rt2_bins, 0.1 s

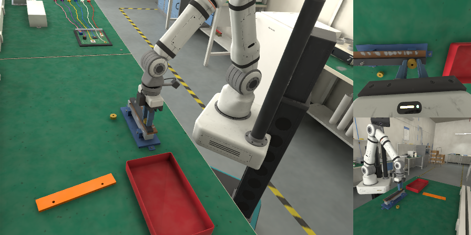R 302 344 82, 0 1 -100, -81 59 0, 25. Base. Camera -50 1059 689, 26 -77 -59, -89 -42 15

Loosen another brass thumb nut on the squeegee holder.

0 128 128 128 128 128 171 255 128 128 128
